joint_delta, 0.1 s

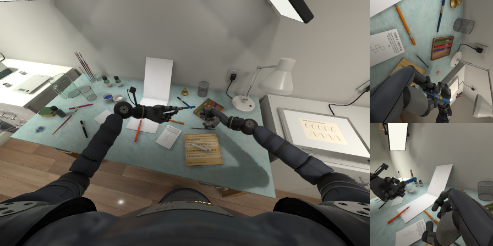R joints 21 48 -45 101 116 -24 -15, 491 -83 180, -9 85 -52, 92 27 28, 13, tips 18 27 106, 17 67 107, 6 43 74, -10 40 66, -22 39 59. L joints 19 30 -23 103 85 -63 106, 510 47 252, 3 -98 17, -34 15 93, 5, tips 15 -33 124, 24 -53 126, 6 -54 125, -10 -40 61, -20 -36 57. Torso joints 750. Base. Head 0 55. Camera 122 0 700, 57 0 -82, 0 -100 0

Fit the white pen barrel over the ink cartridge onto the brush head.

R580578388553327543601500t500500500i500500500m500500500l500500499 L500500500500500500500495t501486495i498508497m500508496r500500500l501500500 B500500500
